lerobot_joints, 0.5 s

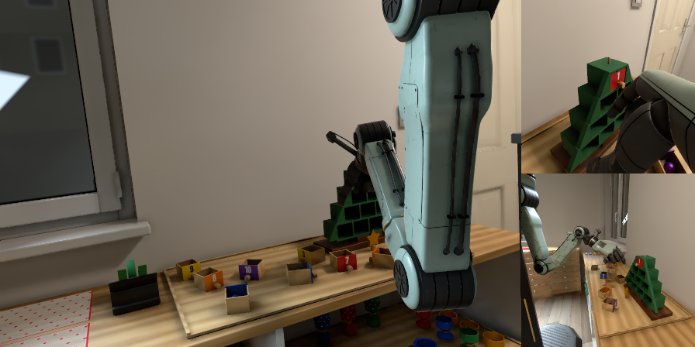R joints 83 3 132 -6 -80 49, 160 -529 203, 41 -41 -81, -55 -82 14, 46, tips 19 12 149, 20 101 150, 8 52 90, -13 48 79. Torso joints 618. Base. Camera 256 514 391, 15 -98 -10, -99 -14 -10
{"j1.pos": 82.9, "j2.pos": 2.9, "j3.pos": 131.9, "j4.pos": -6.4, "j5.pos": -79.7, "j6.pos": 48.6, "grip.pos": 40, "thumb_x.pos": 19.1, "thumb_y.pos": 11.9, "thumb_z.pos": 148.7, "index_x.pos": 19.9, "index_y.pos": 100.7, "index_z.pos": 150.5, "middle_x.pos": 8.1, "middle_y.pos": 52.4, "middle_z.pos": 89.7, "ring_x.pos": -13.3, "ring_y.pos": 48.2, "ring_z.pos": 79.5, "t1.pos": 617.9, "forward.pos": 0.0, "left.pos": 0.0, "turn_left.pos": 0.0}

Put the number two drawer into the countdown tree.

{"j1.pos": 85.1, "j2.pos": -5.9, "j3.pos": 130.0, "j4.pos": 18.9, "j5.pos": -75.9, "j6.pos": 22.6, "grip.pos": 40, "thumb_x.pos": 19.2, "thumb_y.pos": 11.7, "thumb_z.pos": 148.7, "index_x.pos": 19.9, "index_y.pos": 100.5, "index_z.pos": 150.5, "middle_x.pos": 8.1, "middle_y.pos": 52.4, "middle_z.pos": 89.8, "ring_x.pos": -13.3, "ring_y.pos": 48.2, "ring_z.pos": 78.7, "t1.pos": 617.9, "forward.pos": -0.2, "left.pos": 0.0, "turn_left.pos": 0.0}
